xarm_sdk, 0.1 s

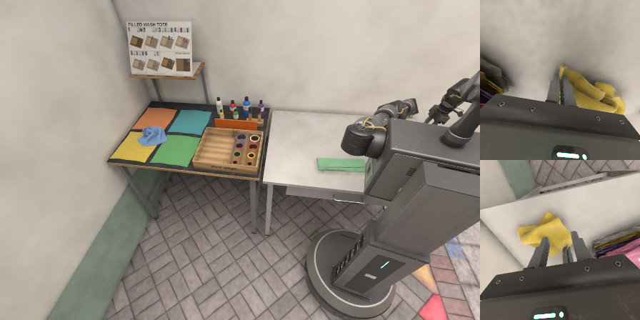R 683 -176 903, 0 17 -98, -97 -23 -4, 43. L 655 -39 798, 5 -18 -98, 99 -14 7, 4. Base. Camera -699 402 1855, 60 29 -74, 37 -93 -6
right.set_servo_cartesian([682.6, -175.8, 902.6, -177.8, 9.7, -76.2])
right.set_gripper_position(331)
left.set_servo_cartesian([655.3, -39.1, 797.8, 175.7, 10.1, 81.4])
left.set_gripper_position(32)
base.move(0.0, 0.0, 0.0)

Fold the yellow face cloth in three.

right.set_servo_cartesian([683.5, -175.8, 901.9, -177.9, 9.8, -76.3])
left.set_servo_cartesian([654.9, -38.9, 794.5, 175.9, 9.9, 81.4])
left.set_gripper_position(19)
